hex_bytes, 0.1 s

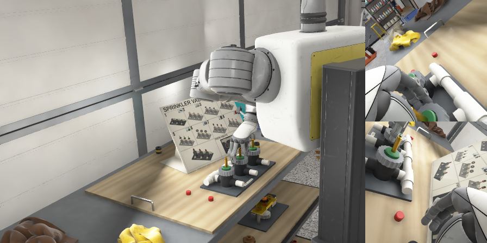R 292 666 1801, 0 100 0, -89 0 -45, 63, tips 12 12 134, 25 90 135, 7 91 136, -11 44 71. L 181 652 1525, 0 100 0, 66 0 75, 56, tips 12 -13 134, 26 -85 135, 6 -86 135, -11 -47 60. Base. Camera 741, -2 30 95, 100 7 0

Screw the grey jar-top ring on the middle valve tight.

8008008008008008006628008008008008008008008008008008008008068017FF8017FE77E76B8008008008037F0800800800800800800800800800800
